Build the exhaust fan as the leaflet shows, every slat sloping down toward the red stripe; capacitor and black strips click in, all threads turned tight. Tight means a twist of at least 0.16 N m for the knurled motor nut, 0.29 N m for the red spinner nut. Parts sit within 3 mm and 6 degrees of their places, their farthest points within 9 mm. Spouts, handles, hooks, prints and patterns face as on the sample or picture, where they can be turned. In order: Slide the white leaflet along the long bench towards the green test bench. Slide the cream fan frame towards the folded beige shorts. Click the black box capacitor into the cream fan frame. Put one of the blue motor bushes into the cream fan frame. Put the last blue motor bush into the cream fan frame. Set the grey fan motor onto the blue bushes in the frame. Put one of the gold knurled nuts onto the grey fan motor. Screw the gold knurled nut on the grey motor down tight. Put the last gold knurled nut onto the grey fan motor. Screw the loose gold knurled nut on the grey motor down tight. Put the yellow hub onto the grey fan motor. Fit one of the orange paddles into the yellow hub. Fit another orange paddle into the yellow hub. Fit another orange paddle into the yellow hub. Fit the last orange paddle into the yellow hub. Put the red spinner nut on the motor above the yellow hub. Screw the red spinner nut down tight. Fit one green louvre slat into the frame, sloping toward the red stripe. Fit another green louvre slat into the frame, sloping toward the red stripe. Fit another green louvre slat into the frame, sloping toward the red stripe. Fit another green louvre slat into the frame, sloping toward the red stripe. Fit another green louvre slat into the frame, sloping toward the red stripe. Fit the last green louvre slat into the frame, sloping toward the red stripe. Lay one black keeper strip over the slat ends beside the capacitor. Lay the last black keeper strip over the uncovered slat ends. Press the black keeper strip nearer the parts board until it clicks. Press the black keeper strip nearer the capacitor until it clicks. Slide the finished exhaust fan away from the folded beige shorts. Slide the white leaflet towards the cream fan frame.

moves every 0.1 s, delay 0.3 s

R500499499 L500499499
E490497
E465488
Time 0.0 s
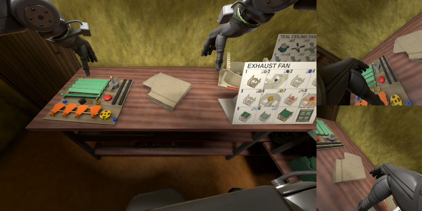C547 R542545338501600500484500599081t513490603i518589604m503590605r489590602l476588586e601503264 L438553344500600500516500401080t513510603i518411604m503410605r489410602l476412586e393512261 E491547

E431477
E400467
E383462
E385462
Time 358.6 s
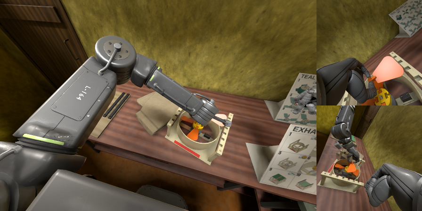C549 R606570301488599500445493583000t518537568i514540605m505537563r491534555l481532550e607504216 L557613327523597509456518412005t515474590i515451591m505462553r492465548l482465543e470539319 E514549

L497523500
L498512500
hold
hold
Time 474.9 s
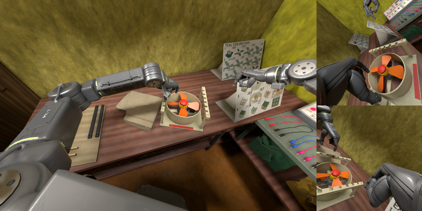C549 R590585353474594520453469583000t518537568i515540604m505536563r492534556l482532550e620550252 L513601353504599511425510434040t512497605i513424605m505464562r492466556l482467550e420571316 E514549

L458492504500483498500
L471494503500488498500
L483497501
hold
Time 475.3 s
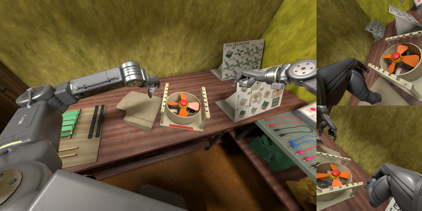C549 R590586353474594521453469583000t518537568i515540604m505536563r492534556l482532550e620551252 L492597356506599512449514415040t512497605i513424605m505464562r492466556l482467550e406569309 E514549

hold
hold
hold
R503499494500499500500 L492502497500499500500t500496500i500506500
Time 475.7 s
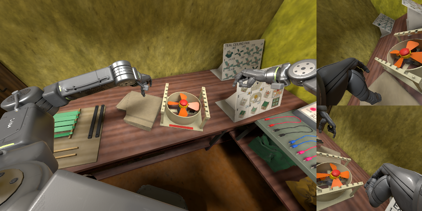C549 R590586353474594520453469583000t518537568i515540604m505536563r492534556l482532550e620551252 L485596357506599513459515410040t512497605i513424605m505464562r492466556l482467550e401568305 E514549

R507499488499497500500 L482504495501497500500t500490500i500511500
R514499480498494499500 L466509491502495499500t500490500i500512500
R518498473498491499500 L452513487503494499500t500491500i500505500
R520498471498490499500 L440517483503493499500t500497500i500505500
R519498472498491499500 L432519481504492499500t500498500
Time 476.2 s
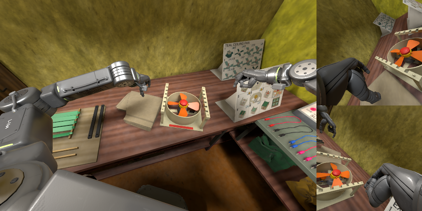C549 R590586352474594520452469582000t518537568i515540604m505536563r492534556l482532550e621551251 L483596357506599513459514410036t512495605i513428605m505464562r492466556l482467550e399568304 E514549

R515499477498493499500 L428520481504491499500t500497500
R511499483499495499500 L427521481504491499500t500497499i500504499l501500499
R507499490 L427521481504491499500t501490498i501510498m500500498r500500498l501500498
L427521480504491499500t500499500i500499500m500499500r500500499l501500500
